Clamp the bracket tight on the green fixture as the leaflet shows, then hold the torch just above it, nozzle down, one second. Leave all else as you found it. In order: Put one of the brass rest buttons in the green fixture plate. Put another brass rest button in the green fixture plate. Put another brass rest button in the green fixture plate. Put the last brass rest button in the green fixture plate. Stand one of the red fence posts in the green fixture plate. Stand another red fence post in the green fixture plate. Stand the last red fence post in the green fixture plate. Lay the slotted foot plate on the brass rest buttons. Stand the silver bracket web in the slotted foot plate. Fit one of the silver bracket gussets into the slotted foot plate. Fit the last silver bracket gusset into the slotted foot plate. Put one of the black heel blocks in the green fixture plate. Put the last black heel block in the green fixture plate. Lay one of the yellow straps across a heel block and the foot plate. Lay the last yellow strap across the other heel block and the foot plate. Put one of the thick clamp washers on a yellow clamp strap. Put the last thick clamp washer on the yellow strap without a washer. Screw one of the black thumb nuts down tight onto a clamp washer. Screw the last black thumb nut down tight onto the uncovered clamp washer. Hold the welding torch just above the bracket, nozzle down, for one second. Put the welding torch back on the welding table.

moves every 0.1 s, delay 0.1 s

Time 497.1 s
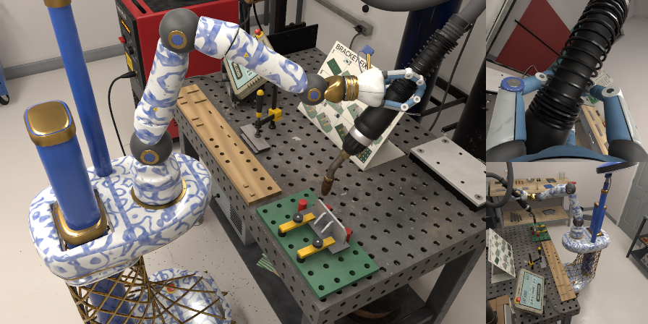C542 R599638469600495504502470405029t500469646i504521638m490512639e462609474

R498495501503497495500
hold
hold
hold
hold
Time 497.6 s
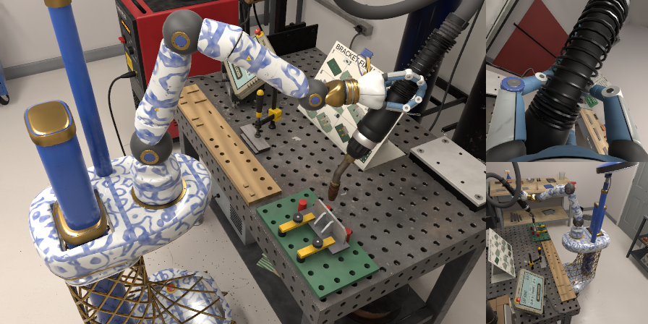C542 R600639468600492505502468405029t500469645i504520638m490511639e463610473

hold
hold
R497501500
R498508498
R499511498
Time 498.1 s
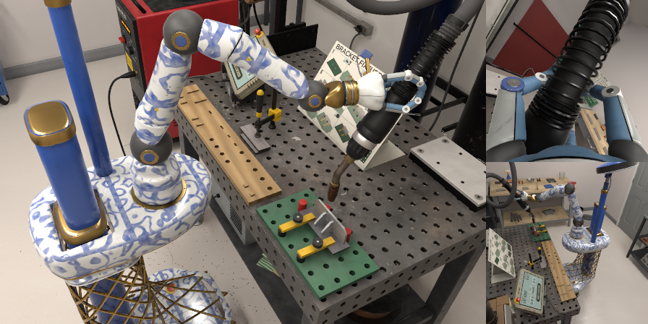C542 R600641468600492505502468405029t500469645i504520638m490511639e465610473

R499508498e510504502
R498504499e508503502
R498501500e506503499
hold
R497495501
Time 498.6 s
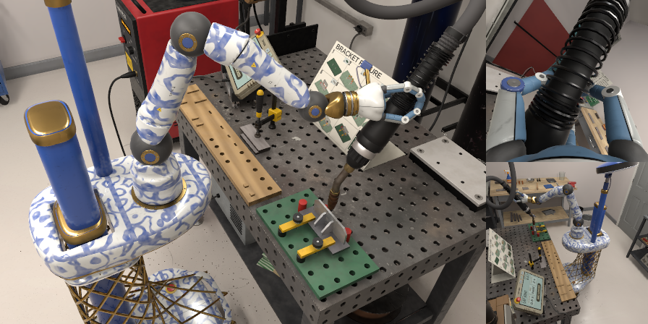C542 R600646467600492505502469405029t500469645i504520638m490511639e467611474

hold
hold
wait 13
R497493502505499501500
R497492503506501504500
R496490505507503508500
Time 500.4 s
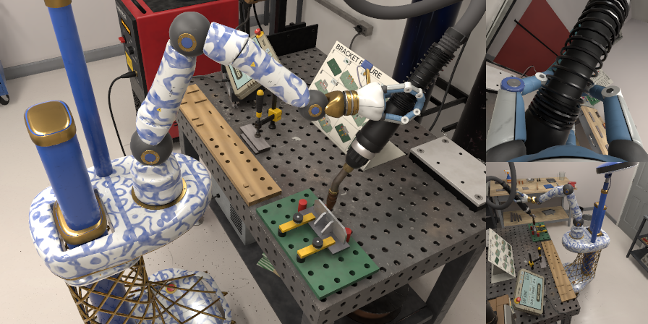C542 R600646467600494504502469405028t500469645i504520638m490511639e467611474

R496490507508505512500
R496493508509507514500
R495497510510507514500
R494503511511507514500
R493507512511507514500
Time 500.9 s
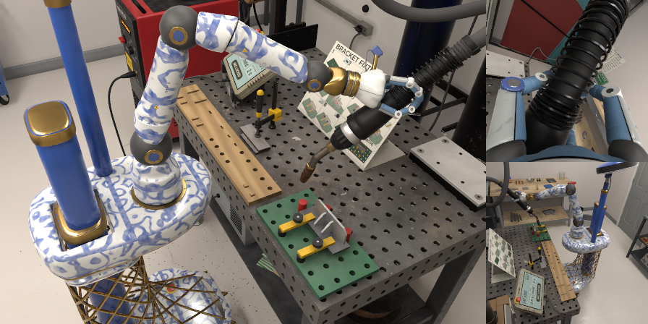C542 R600646468598519490495477403028t500469645i503520638m490511639e461609478

R493512516511505513500
R494513518510504512500
R494515516509505512500
R493519514509506512500
R493526513509507513500
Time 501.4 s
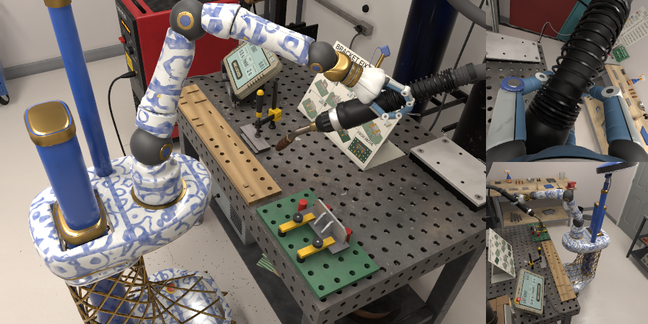C542 R597659475586548482486488402028t500470645i503521638m490511639e465617505

R494532513510508513500
R494536514510507513500
R494539513509507513500
R494540511509507513500
R494544511509506512500
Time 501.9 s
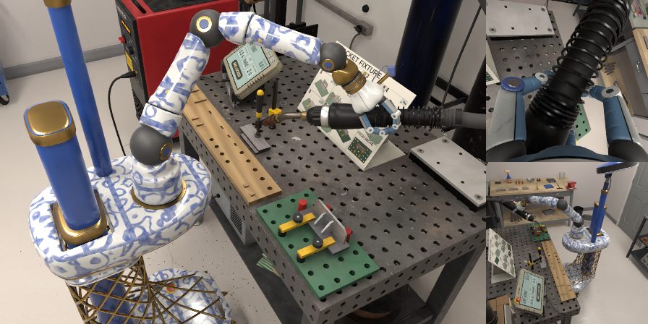C542 R595679480568570478475494403028t500470645i503521638m490511639e473628517

R494547511508506511500
R494549510508506511500
R495548509507506511500
R496548507507505510500
R496549506507504509500
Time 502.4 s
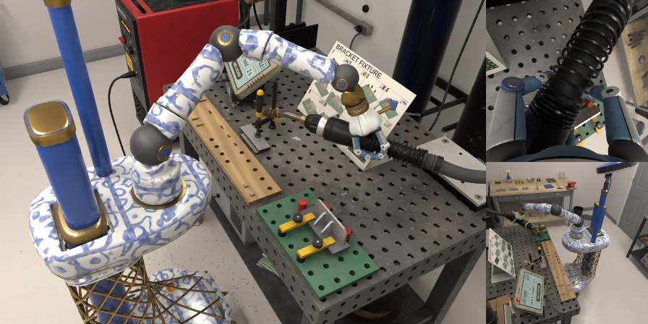C542 R593708485547586479464497407028t500470645i502521638m490511640e485640520

R496548505506504508500
R496545505505504508500
R496542504504503507500e517524499
R497535502503502505500
R497527501
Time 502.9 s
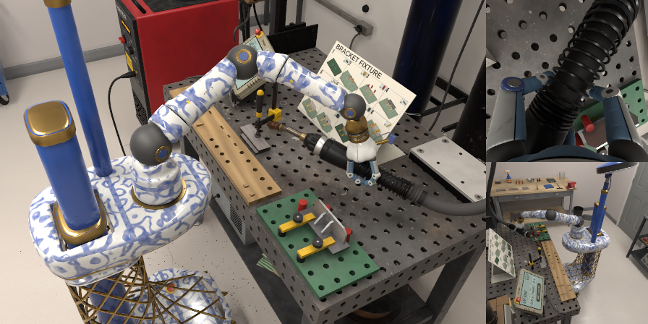C542 R592735488532593483457498410028t500470645i502521638m489511640e496653520

R498519501
R497513500
R498506500
R497501500
R498498500
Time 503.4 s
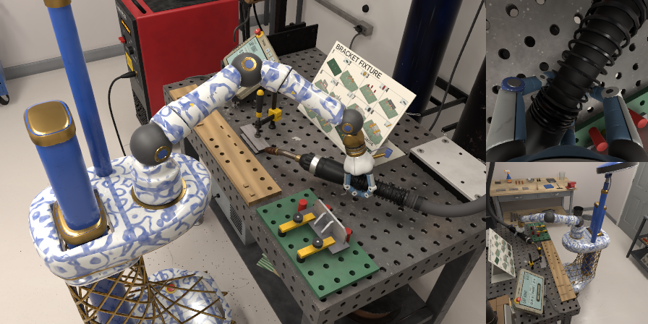C542 R592746488532593483457498410028t500471645i502521638m489511641e499660520

hold
hold
hold
hold
R497497501502499502500
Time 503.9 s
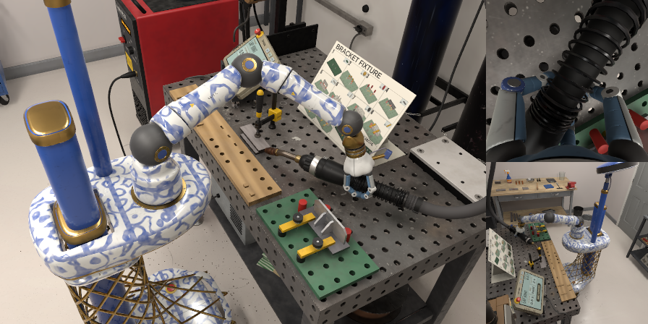C542 R592747488532593483457499410028t500471645i502521638m489511641e499660520

R497500501503498503500
R497503500503498504500
R498503500502498503500
R497504501502499503500
R498502501502499503500
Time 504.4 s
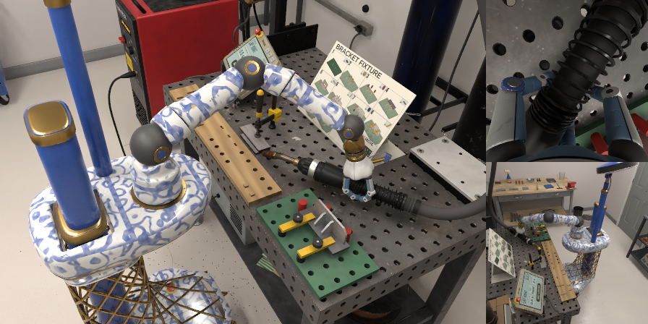C542 R592751488529595486459499409028t500471645i502521638m489511641e501661518

R498500500
R498499500
R498497500
hold
hold
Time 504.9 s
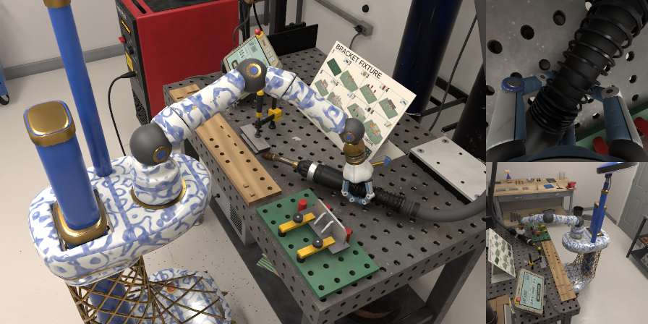C542 R591753488527595487460499409028t500471645i502521638m489511641e502663518

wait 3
R498494500
hold
R498494500
R498494500
hold
R499499500t500518493i495485495m506493495
Rt500506498i498495499m502498498
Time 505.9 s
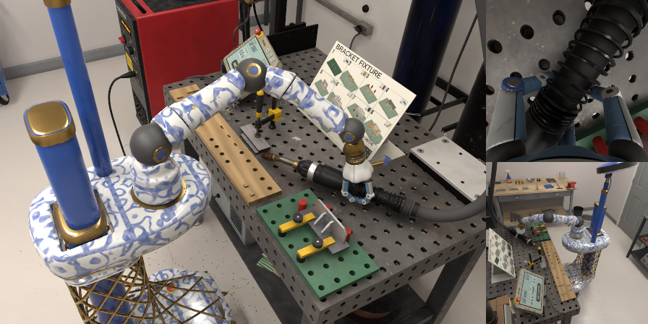C542 R591753488527595487460499409028t500471645i502521638m489511641e502662518

Rt500499500i501500500m499500500
R499494500501500502500t500499500m499500500
R499494499502500503500t500499500i502500500m499500500
R499495499503500505500t500502499i502499500m500499499
R499495500504500506500t500499499i509501502m495501499
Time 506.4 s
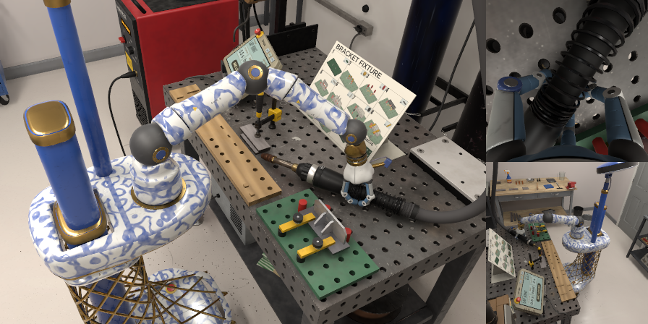C542 R591754488524596489460499408040t500464646i503525639m483516644e503663516

R500496501504501507500t500492499i524503505m485504500
R500496500504501508500t500484499i538503506m475509501
R500498500504500508500t500477499i544507503m469512500
R500500500504500508500t500480500i546506498m466513498
R500501500505500508500t500484501i542508493m480508500
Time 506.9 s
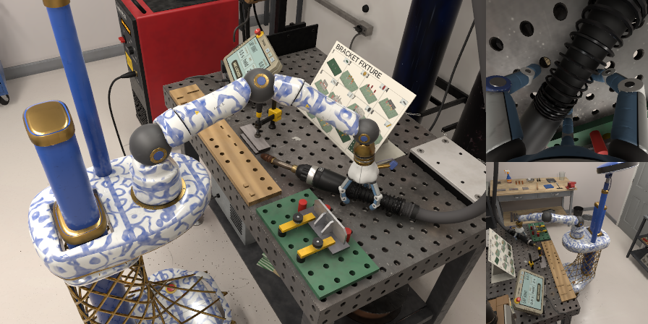C542 R591752488512599494460500408093t500443645i545530645m455528645e508666510

R500501500505500508500t500489501i517505499m488506501
R500500499504500507500t500485501i502505503m492505502
R500499499503500505500t500487501i498505505m490507502
R500500500502500503500m492505501
Rt500496500i501502502
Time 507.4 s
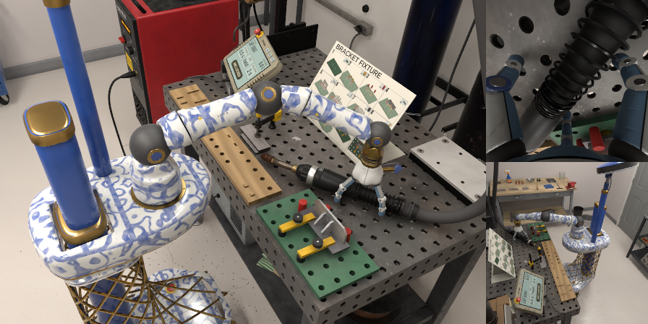C542 R591752488500600500460500409142t500420647i571540645m431540647e512671502

hold
hold
Ri499500500
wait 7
R500498500
R500497500
R500496500
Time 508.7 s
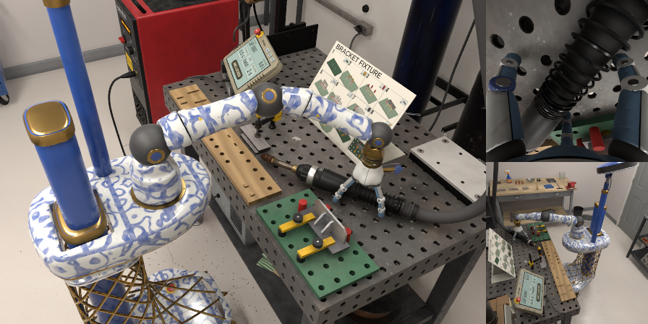C542 R591752488500600501459501409142t500418647i571541646m429541647e513671501

R500495500
R500491500
R500487500
R500479500
R500472500
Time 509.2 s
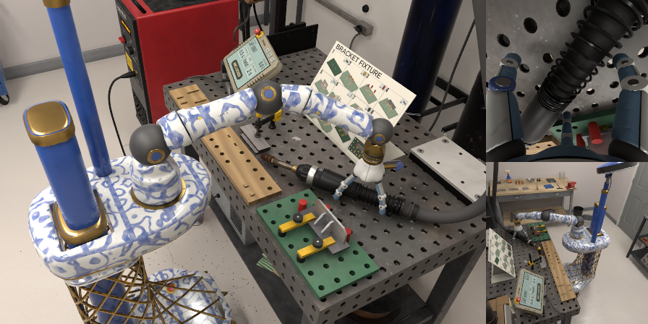C542 R591748488500600501459501409142t500418647i571541646m429541647e512668500

R498464499
R494462497
R488463494e490477505
R483467491
R481475489
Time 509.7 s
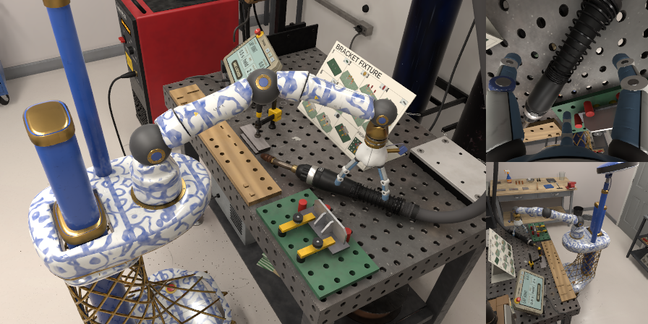C542 R587730486500600501459501409142t500418647i571541646m429541647e507657502

R480482489
R484489491
R489493494
R494497497
hold
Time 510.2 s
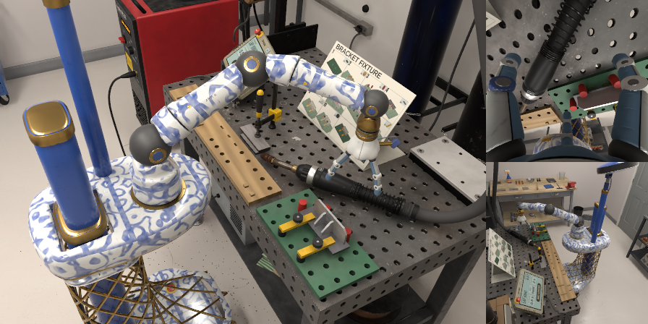C542 R580723482500600501459501409142t500418647i571541646m429541647e503649504

hold
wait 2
R500500500
R501500500
R501501500
hold
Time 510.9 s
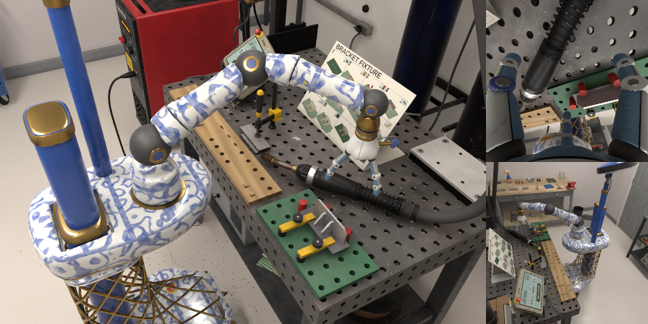C542 R580723482500600501459501409142t500418647i571541646m429541647e503649504

hold
hold
hold
hold
hold
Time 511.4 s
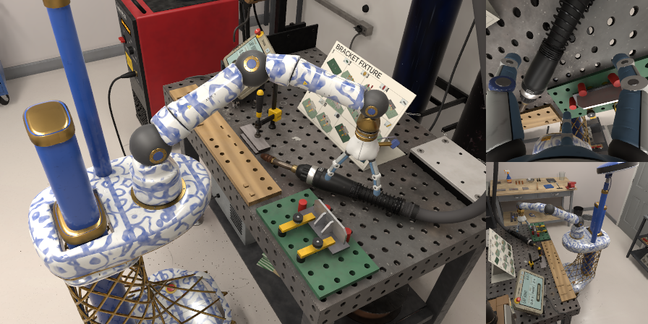C542 R580723482500600501459501409142t500418647i571541646m429541647e503649504

hold
hold
hold
hold
hold
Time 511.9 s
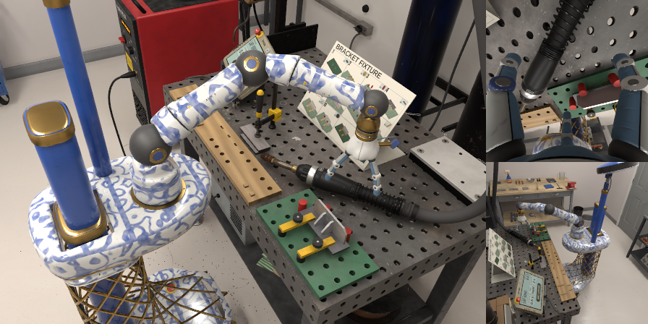C542 R580723482500600501459501409142t500418647i571541646m429541647e503649504

done
